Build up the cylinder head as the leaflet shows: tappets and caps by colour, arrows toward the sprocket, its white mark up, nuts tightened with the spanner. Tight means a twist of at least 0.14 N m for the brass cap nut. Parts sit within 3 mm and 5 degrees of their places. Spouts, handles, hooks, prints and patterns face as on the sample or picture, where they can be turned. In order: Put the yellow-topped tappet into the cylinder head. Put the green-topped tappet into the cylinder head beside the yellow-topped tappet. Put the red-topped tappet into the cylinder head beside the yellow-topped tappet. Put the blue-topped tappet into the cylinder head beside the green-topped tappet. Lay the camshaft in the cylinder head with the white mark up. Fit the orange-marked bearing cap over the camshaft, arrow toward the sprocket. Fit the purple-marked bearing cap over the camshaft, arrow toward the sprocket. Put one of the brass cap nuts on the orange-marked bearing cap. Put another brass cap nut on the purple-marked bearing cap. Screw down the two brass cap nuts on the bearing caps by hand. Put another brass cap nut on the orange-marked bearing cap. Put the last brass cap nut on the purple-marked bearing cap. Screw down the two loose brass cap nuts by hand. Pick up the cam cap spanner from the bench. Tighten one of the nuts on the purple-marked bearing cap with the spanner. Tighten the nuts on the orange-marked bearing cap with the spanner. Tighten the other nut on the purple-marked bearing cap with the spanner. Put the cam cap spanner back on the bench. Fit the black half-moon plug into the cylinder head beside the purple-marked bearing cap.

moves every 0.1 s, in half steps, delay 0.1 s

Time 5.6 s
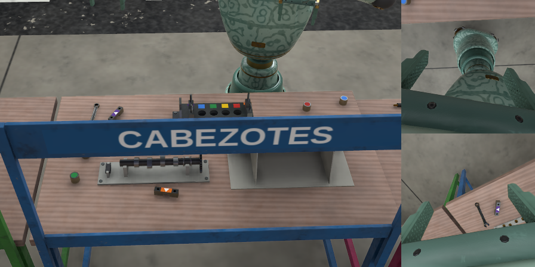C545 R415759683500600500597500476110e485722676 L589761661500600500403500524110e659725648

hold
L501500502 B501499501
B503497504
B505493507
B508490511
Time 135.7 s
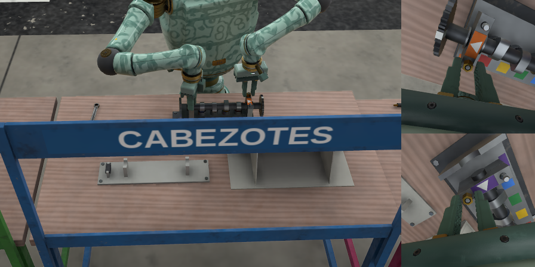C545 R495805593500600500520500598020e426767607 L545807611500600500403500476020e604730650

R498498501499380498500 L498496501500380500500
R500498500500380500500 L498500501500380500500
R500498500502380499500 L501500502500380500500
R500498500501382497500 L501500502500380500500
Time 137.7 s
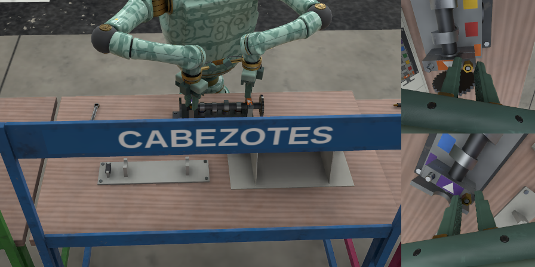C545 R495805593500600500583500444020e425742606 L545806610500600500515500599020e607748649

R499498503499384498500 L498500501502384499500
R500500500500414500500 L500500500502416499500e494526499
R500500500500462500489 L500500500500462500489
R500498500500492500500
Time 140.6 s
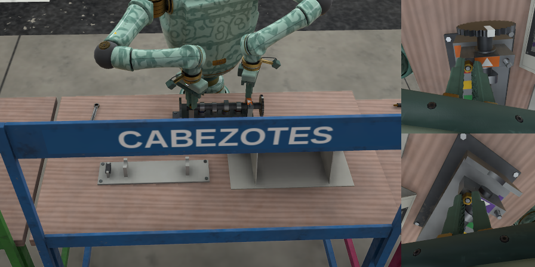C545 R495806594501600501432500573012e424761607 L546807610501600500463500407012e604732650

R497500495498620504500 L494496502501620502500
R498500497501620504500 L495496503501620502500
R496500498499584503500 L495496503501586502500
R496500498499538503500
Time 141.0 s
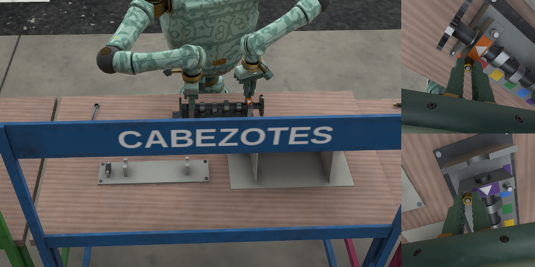C545 R496806594501600500512500599012e426766607 L546807610500600500405500469012e603730650

L495496503500508500500
hold
R498500501500500500500 L498498501
hold
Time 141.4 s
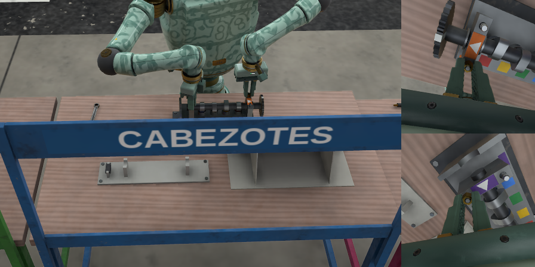C545 R496806593501600500529500596012e426767608 L546807610500600500401500486012e603729650

hold
hold
hold
R498500501500500500500
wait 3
R498500501500500500510 L498498501500500500510
R498500501500500500508 L498498501500500500508
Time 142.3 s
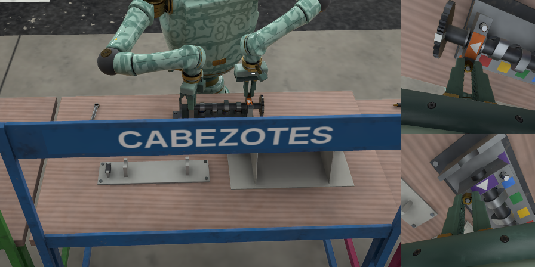C545 R496806593501600500530500596012e426767608 L546807610500600500401500486012e603729650

hold
R501498502 L501500502
R501498502500480500500 L501500502500482500500
R498498501500436500500 L498498501502438499500
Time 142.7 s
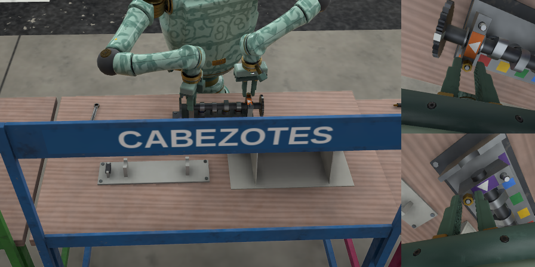C545 R495806593501600500530500595020e426767608 L545807610500600500401500486020e603729650

R497498499500398500500 L497496502502398499500
R497498499499384498500 L497498502500384500500
R500500500499382498500 L499498503500380500500
R500500500501380497500 L501500502500380500500
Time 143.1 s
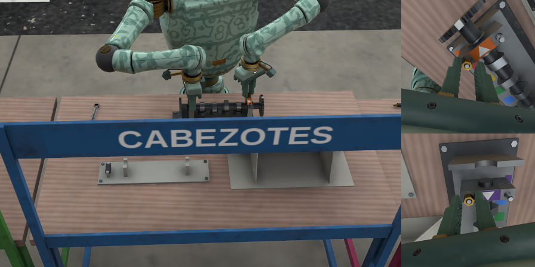C545 R495806593500600500468500595020e425763607 L545806610501600500428501431020e603731650

R500498500501380497500 L500500500500380500500
R498498501501380497500 L500500500500380500500
R499498503499382498500 L500498500500380500500
R501498502499382498500 L501498502500382500500
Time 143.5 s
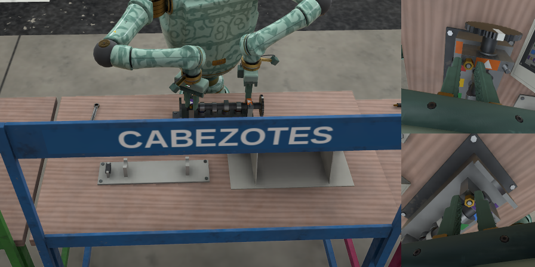C545 R495806593500600500411500546020e424757606 L545806610500600501496501400020e604733650

R500498500499382498500 L501500502500382500500
R500498500502382499500 L498500501499382498500e507520500
R498498501502382499500 L499500503502380499500
R500500500501382497500 L501498502500382500500
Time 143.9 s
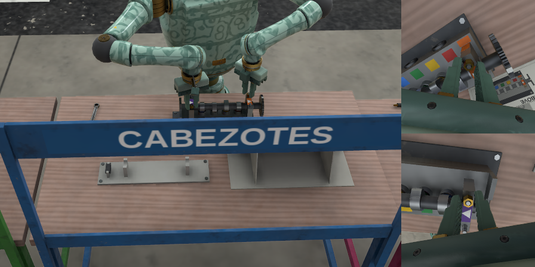C545 R495806593500600500412500452020e424752606 L545806610500600500581500441020e606736650

R500500500501380497500 L501500502500382500500
R498498501499380498500 L500500500499380498500
R499498503499380498500 L500500500502380499500
R500498500501380497500 L498500501502380499500
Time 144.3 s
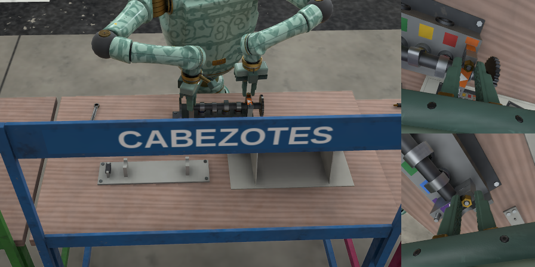C545 R495806593500600500470500405020e424748606 L545806611499600500599501513020e607740650

R500498500502382499500 L501500502500382500500
R500498500500382500500 L501500502499382498500
R501498502499380498500 L501498502500380500500e502530499
R501500502501380497500 L498500501500380500500
